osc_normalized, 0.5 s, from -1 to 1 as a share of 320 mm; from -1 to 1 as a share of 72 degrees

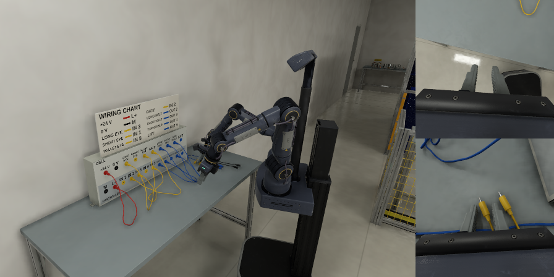R 602 -224 16, 26 66 -71, 93 -36 0, 26. L 407 409 254, 36 -7 -93, -20 -98 0, 26. Base. Camera 105 1451 890, 24 -90 -37, -96 -27 2

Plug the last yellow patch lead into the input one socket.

[0.002, 0.000, 0.000, 0.000, 0.000, 0.000, 1.00, 0.000, 0.000, 0.000, 0.000, 0.000, 0.000, 0.53, 0.000, 0.000, 0.000]
